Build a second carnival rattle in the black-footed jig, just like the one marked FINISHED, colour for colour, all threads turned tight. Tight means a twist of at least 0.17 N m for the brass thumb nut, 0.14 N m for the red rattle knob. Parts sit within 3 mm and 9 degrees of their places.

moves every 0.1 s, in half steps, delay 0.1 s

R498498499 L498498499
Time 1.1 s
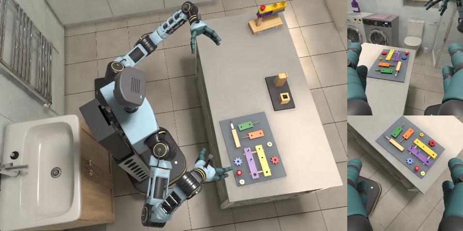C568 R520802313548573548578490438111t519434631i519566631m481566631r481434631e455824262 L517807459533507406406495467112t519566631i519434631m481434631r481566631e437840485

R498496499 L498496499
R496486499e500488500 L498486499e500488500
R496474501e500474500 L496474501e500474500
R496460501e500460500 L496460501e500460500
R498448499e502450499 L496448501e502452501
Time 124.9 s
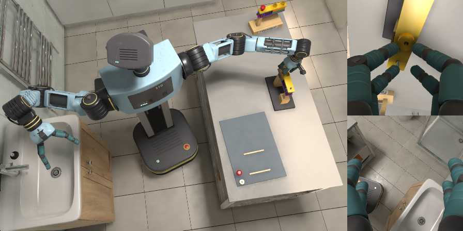C568 R376760316543573448431490428111t519434631i519566631m481566631r481434631e331781384 L624852446496600507420500440017t518517631i519484631m481484631r481516631e552806457

L486502482500362500500
L491506481502362501500
L495510478500362500500e501524471
L499508479500364500500
L504504478500364500500
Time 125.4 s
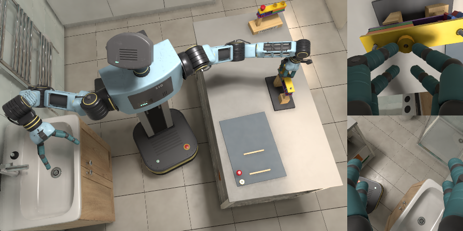C568 R376760316543573448431490428111t519434631i519566631m481566631r481434631e331781385 L623853442492600499516500401017t518517631i519484631m481484631r481516631e552812450

L508502479500362500500
L511500482500366500500
L509500488499388502500
L508500492501416502500e503508480
L505500495502450501500
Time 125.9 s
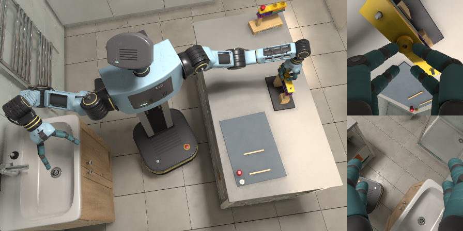C568 R376760316543573448431490428111t519434631i519566631m481566631r481434631e331781385 L625854439496600492589500455017t518517631i519484631m481484631r481516631e553817442

hold
hold
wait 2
L498500499t500495500i500505500m500506500r500495500
L498500499500502500500
Lt500499500i500505500m500506500r500495500
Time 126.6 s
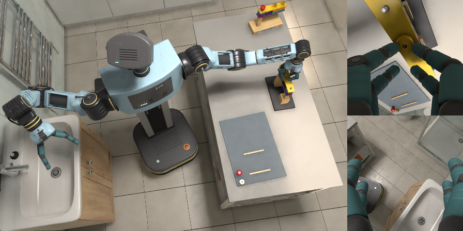C568 R376760316543573448431490428111t519434631i519566631m481566631r481434631e331781384 L625854438497600492593500463014t518515631i519485631m481487631r481514631e553817442

L498500499500504500500i500506500m500506500r500494500
L498502499500506500500i500506500m500506500r500494500
L498502499500512500500t500501500i500507499m500505500r500494500
L496502501500532500500i500508499
L495502503500556500500t500497499i500506497m500505498r500496498
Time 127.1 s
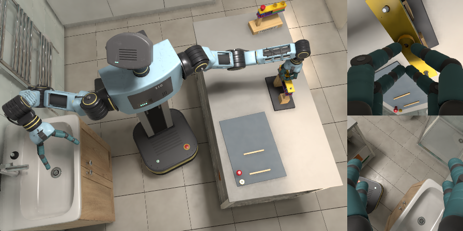C568 R375760316544573448431490428111t519434631i519566631m481566631r481434631e331781384 L625853438496600493591500458010t518515631i519489632m481493632r481507632e553817443

L492504508498590501500t500491497i500512494m500512494r500488494
L490504514498616501500t500487495i500518491m500519490r500482490
L489504518498630499500t500487494i500520490m500520488r500480489
L493504519500636500500r500481489e496474540
L499504520500638500500m500519489
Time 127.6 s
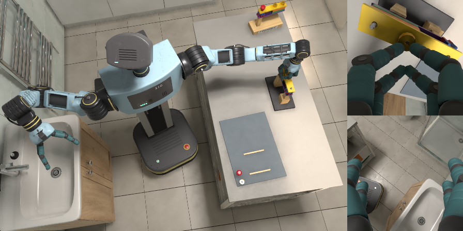C568 R375760316544573448431490428111t519434631i519566631m481566631r481434631e331781385 L622853441492600497535500406006t519513631i519491631m481495631r481506631e552813449

L503502519499638502500
L508504519499636502500
L512502516499636502500
L513502514500636500500
L516504510498636499500
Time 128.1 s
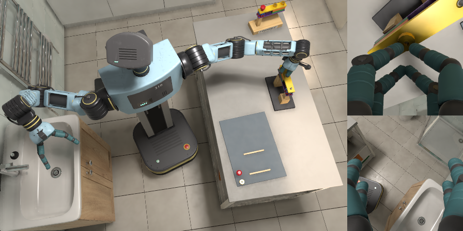C568 R375760316544573448431490428111t519434631i519566631m481566631r481434631e331781385 L623853446494600506434501425006t519513630i519490631m481495631r481506631e552807456

L519502507498636499500
L520502503499636502500e503472519
L519502497502636501500e503472519
L518502494502636501500
L517502490500636500500
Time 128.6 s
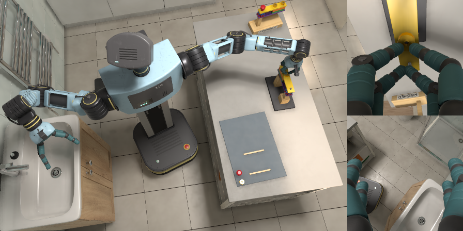C568 R376760316543573448431490428111t519434631i519566631m481566631r481434631e331781385 L628854447503600508402501521006t519513630i519490631m481495631r481506631e552802460

L514504487499636502500
L510504484499636502500
L507504483502636501500
L502504484502636501500
L498504483502636501500
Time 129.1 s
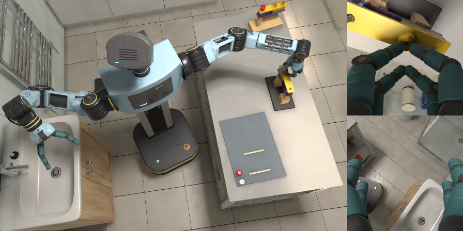C568 R376760316543573448431490428111t519434631i519566631m481566631r481434631e331781385 L631853443509600502472501596006t519513630i519490631m481495631r481506631e553799461

L496504484500636500500e502484507
L492504483500636500500
L489504487500636500500
L485504488500634500500
L486502492500616500500
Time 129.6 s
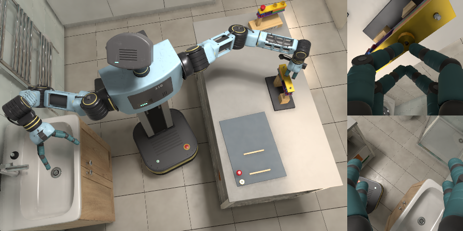C568 R375760316543573448431490428111t519434631i519566631m481566631r481434631e331781385 L630854439506600493570501571006t519512630i519490631m481495631r481506631e553796462

L488502497500592500500
L494502500500556500500
L497502503501526498500
hold
hold
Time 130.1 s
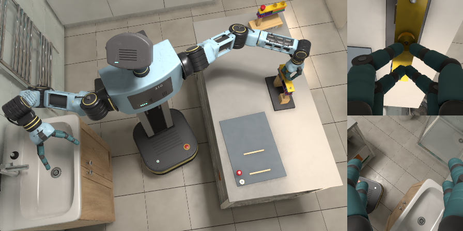C568 R375760316543573448431490428111t519434631i519566631m481566631r481434631e331781385 L628854438502600491597501525006t519512630i519490631m481495631r481506631e553796462

hold
L499500502500500500500
hold
hold
hold
L500500500500500500500
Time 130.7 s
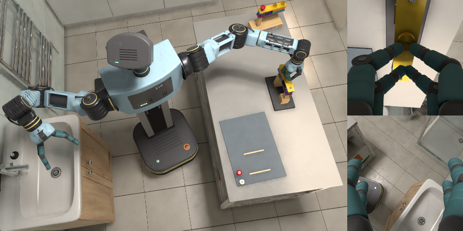C568 R376760316543573448431490428111t519434631i519566631m481566631r481434631e331781385 L628854438501600491597501524006t519512630i519490631m481495631r481506631e553796462

hold
Lm500518489r500482489
Lm500517489r500483489
Lt500488495
Lr500483490
Lm500516490r500484490
hold
Lm500515490r500485490
L501502502500494500500t500491497i500515492m500509494r500491494
L503502503502486499500t500498499i500504497m500496499r500504499
L505504505502464499500t500503501i500495500m500485502r500514502
L509502506501440498500t500504501i500493500m500484502r500515502
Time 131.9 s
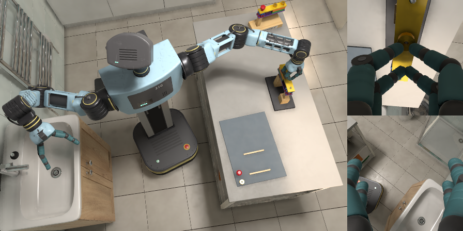C568 R375760316543573448431490428111t519434631i519566631m481566631r481434631e331781385 L628854438502600492595501530007t519512630i519490631m481493629r481508629e553796462

L512502509500410500500t500505501i500493500m500489502r500510502
L513502512500386500500i500493501m500496501r500504501
L511500513500370500500i500495500r500500501
L508500517500366500500t500498499i500502499m500501499r500499499e498506499
L504498518500364500500t500493498i500510497m500507497r500493497
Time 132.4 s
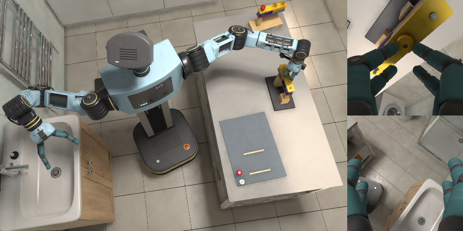C568 R376760316543573448431490428111t519434631i519566631m481566631r481434631e331781385 L631854441507600496545501589019t519517631i519482631m481480631r481520631e553799461

L501498521500364500500
L495492519500364500500i500508498m500506498
L492490516500364500500t500497499i500506498m500505499r500496499
L488490515502364501500t500497499i500505498m500505499r500495499
L486494513502364501500t500506502i500492503m500496503r500504503e500510492
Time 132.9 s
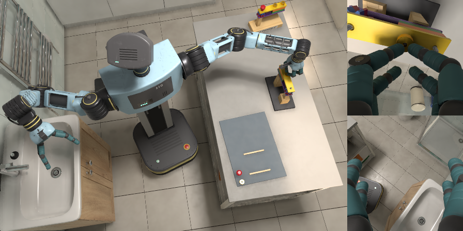C568 R376760316543573448431490428111t519434631i519566631m481566631r481434631e331781385 L630853445507600504443501582001t518510629i519493628m481488628r481512628e552801460

L483496510502364501500r500505503e500510492
L480500505500364500500i500491503e498514491
L479500501500364500500
L478500498502364501500
L479498492502364501500
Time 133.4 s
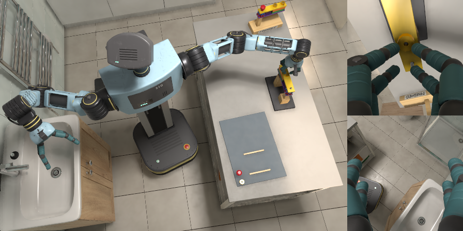C568 R376760316543573448431490428111t519434631i519566631m481566631r481434631e331781385 L626853447499600508401500489016t518516631i519484631m481484631r481516631e552805458

L480498489502364501500
L483500485500364500500
L488500482500364500500
L491506481500364500500e501524473
L495510478502364501500e499524473
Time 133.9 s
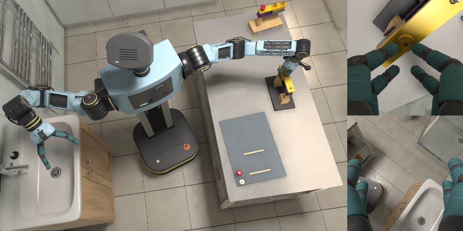C568 R376760316543573448431490428111t519434631i519566631m481566631r481434631e331781385 L623852444492600503462500408016t518516631i519484631m481484631r481516631e552811452

L497510479502364501500e500524469
L504504478502364501500e501524465
L507502481500364500500
L510500484500366500500
L512500487500386500500
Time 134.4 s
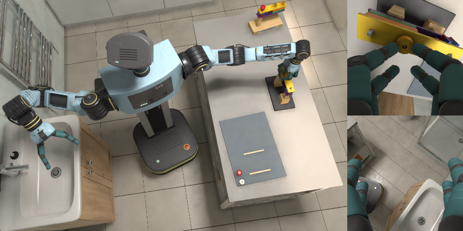C568 R376760316543573448431490428111t519434631i519566631m481566631r481434631e331781385 L623854440493600494563500422017t518516631i519484631m481484631r481516631e553816444

L511500490502412501500
L505500495502448501500
L502500499502476501500
hold
hold
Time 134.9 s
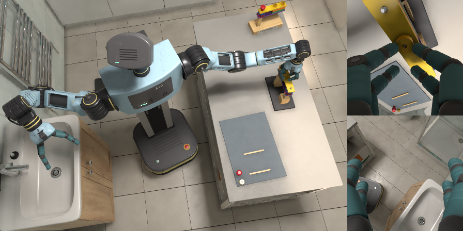C568 R376760316543573448431490428111t519434631i519566631m481566631r481434631e331781385 L625854438496600492593501464017t518516631i519484631m481484631r481516631e553818440

hold
L498500499t500495500m500506500r500495500
L496498499500502500500
Lt500499500m500506500
L498500499500504500500m500506500r500495500
L498500499498506499500m500506500r500495500
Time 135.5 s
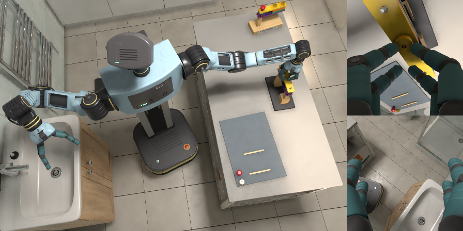C568 R376760316543573448431490428111t519434631i519566631m481566631r481434631e331781385 L625854438496600493593501463015t518515632i519483631m481490631r481512631e553818440

L498500501498512499500m500505500r500495500
L493500502500532500500r500495500
L491500504500556500500t500496499i500504499m500504498r500497499
L488500507500588500500t500493497i500509497m500509495r500493496e496486532
L486500513500614500500r500493496
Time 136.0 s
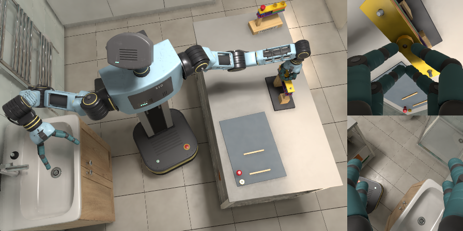C568 R376760316543573448431490428111t519434631i519566631m481566631r481434631e331781385 L624854439495600493581500441013t519514631i519485631m481494631r481507631e553817443

L487500517500628500500t500494498i500508497m500510496r500491496
L491500520500634500500i500508497m500510495r500490495
L496500522499636502500t500494499i500509497m500512495r500489495
L501500521499636502500t500493498i500510496m500513494r500488494
L505500520499636502500t500493497i500512495m500514493r500486493e499470535
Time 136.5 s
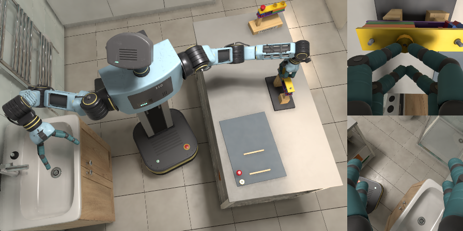C568 R376760316543573448431490428111t519434631i519566631m481566631r481434631e331781385 L622854443492600501492501400007t519511630i519488630m481496631r481507631e552812451

L509502519498634499500t500492496i500513494m500515492r500485493e500472533
L512502516498634499500t500491496i500514494m500516491r500484492e498472531
L515500512500636500500i500515493m500517490r500483491
L518500509500636500500t500489495i500516492m500518489r500482490
L519500505500636500500
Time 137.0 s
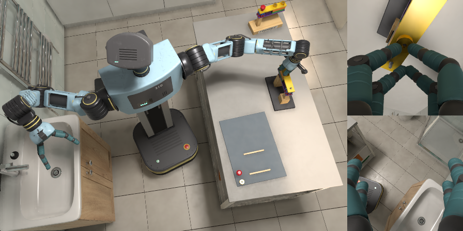C568 R375760316543573448431490428111t519434631i519566631m481566631r481434631e331781385 L625854447497600508409501459007t518511630i519488630m481496631r481507630e552806458

L520500501500636500500
L519500497500636500500
L519500492500636500500
L516500488500636500500
L513500483500636500500e501480511
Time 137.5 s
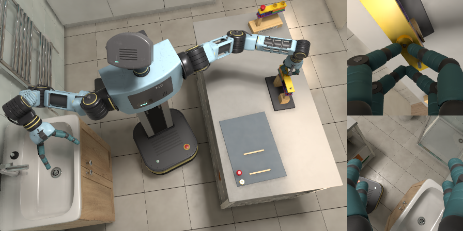C568 R376760316543573448431490428111t519434631i519566631m481566631r481434631e331781385 L629854446505600506420500560007t518511630i519488630m481496630r481507630e552802460

L509500482500634500500
L507500481500634500500
L501500480500636500500
L497500479501636498500
L493500480500636500500
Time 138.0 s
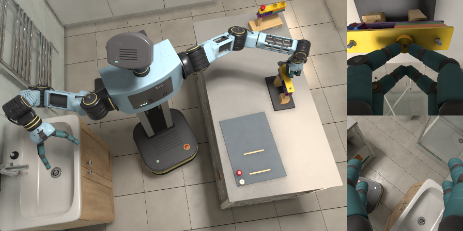C568 R376760316543573448431490428111t519434631i519566631m481566631r481434631e331781385 L631854442508600499514500599007t518511630i519488630m481496630r481507630e553798462

L488500482500636500500
L485500486498632499500e503488505
L484500490498616499500e500486506
L487500493500592500500
L491500496500556500500
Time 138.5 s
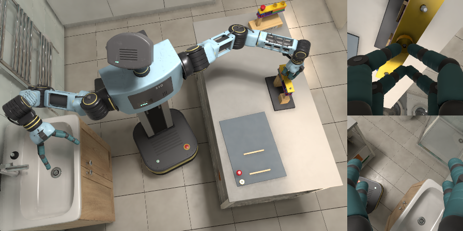C568 R376760316543573448431490428111t519434631i519566631m481566631r481434631e331781385 L629854438503600492591500542007t518510630i519488630m481496630r481507630e553796462

hold
L498500499
hold
hold
L500500500500494500500t501491496i500515493m500515491r500484491
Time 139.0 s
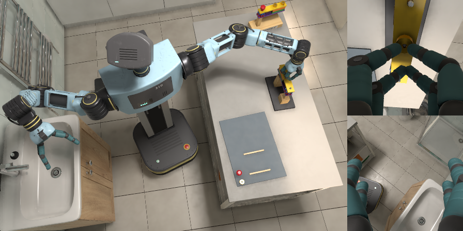C568 R376760316543573448431490428111t519434631i519566631m481566631r481434631e331781385 L628854438502600492597500526007t518510630i519488630m481496630r481507630e553796462

L500500500500486500500t501497498i500508497m500505496r500494496
L504500501500464500500t501503501i500499500m500492500r500505500
L507500504500438500500t500505501i500496501m500488501r500509501
L511500507500406500500t500506501i500495501r500509501
L512500511500382500500t500506501i500496501r500506501
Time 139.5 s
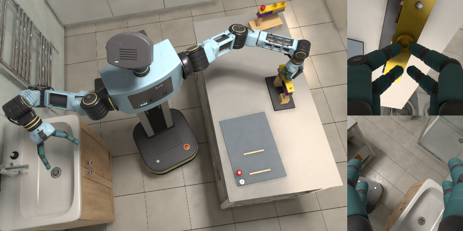C568 R376760316543573448431490428111t519434631i519566631m481566631r481434631e331781385 L629854439504600493581500558013t519515631i519485630m481486631r481514631e553797462

L512500516500368500500t500503501e496508499
L509500519500364500500t500500501e498506499
L505498520501364498500t500499500
L499496518500362500500
L495492517500362500500
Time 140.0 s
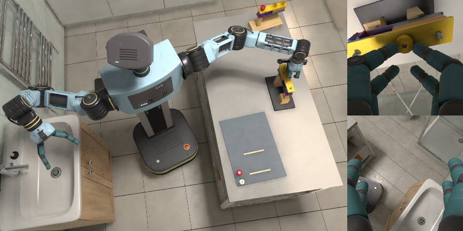C568 R376760316543573448431490428111t519434631i519566631m481566631r481434631e331781385 L631854443509600500489501599017t519517631i519483631m481484631r481516631e552799462

L489490518500362500500
L486490515502362501500
L484494512502362501500e500510492
L481498509502362501500e500510492
L480500505500364500500e498514491
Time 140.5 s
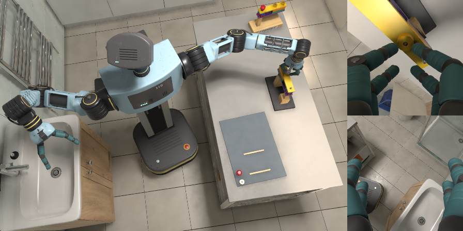C568 R376760316543573448431490428111t519434631i519566631m481566631r481434631e331781385 L628853447503600508407500537017t519517631i519483631m481483631r481516631e552802460

L479500501500364500500
L478500496500362500500
L479500492500362500500
L481500487500362500500
L486498484502364501500
